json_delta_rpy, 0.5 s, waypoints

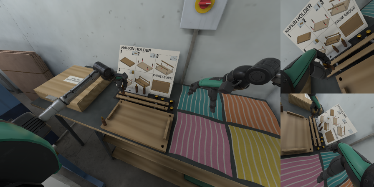R 521 -73 191, 0 -1 -100, 64 77 0, 96, tips 15 -12 123, 21 106 124, 4 106 125, -13 107 122, -28 104 102. L 567 347 100, 1 -1 -100, -100 0 -1, 10, tips 15 -35 124, 24 -60 125, 6 -60 125, -10 -43 56, -22 -42 50. Base. Head 22 38. Camera 116 32 548, 68 30 -67, 37 -93 -3

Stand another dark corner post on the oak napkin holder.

{"right": {"position": {"x": -0.1, "y": 0.0, "z": 0.1}}, "left": {"position": {"x": -40.3, "y": -0.3, "z": -10.4}, "rotation": {"roll": -0.1, "pitch": 0.3, "yaw": 0.0}, "grip": 0.00, "thumb": {"thumb_x": 0.7, "thumb_y": -11.0, "thumb_z": -3.5}, "index": {"index_x": -1.1, "index_y": 5.8, "index_z": -1.9}, "middle": {"middle_x": -0.3, "middle_y": 5.8, "middle_z": -2.4}, "ring": {"ring_x": 0.2, "ring_y": 0.6, "ring_z": 0.2}, "little": {"little_x": 0.7, "little_y": 0.8, "little_z": 0.4}}, "base": {"forward": 0.0, "left": -0.2, "turn_left": 0.0}, "head": {"pan": 0.2, "tilt": -0.2}}
